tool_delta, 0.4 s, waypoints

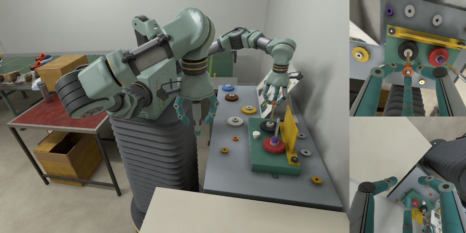R 29 333 475, 0 100 0, 6 0 100, 52, tips 0 -34 146, 30 17 146, -29 17 146. L 414 519 866, -1 100 0, 46 1 -89, 21, tips 0 19 146, 16 -9 146, -16 -9 146. Base. Camera 736, -5 54 84, 100 10 0

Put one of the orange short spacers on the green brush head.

R500500500500500500499t500501500i500500500m500500500 L500501568500500500485t500492497i493504497m508505496 B500500500
